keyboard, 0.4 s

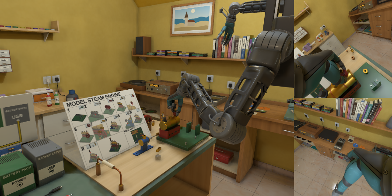R 535 -57 1550, -49 87 -2, 59 34 73, 96, tips 15 -12 123, 21 106 124, 4 106 125, -13 107 122. L 164 357 1114, 0 100 -1, 63 -1 -77, 8, tips 11 -31 124, 21 -63 125, 7 -44 70, -11 -42 62. Base. Camera 503, 0 24 97, 100 -1 0

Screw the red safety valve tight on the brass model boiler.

L> x8 thumb -5 3 3 index 4 -4 3
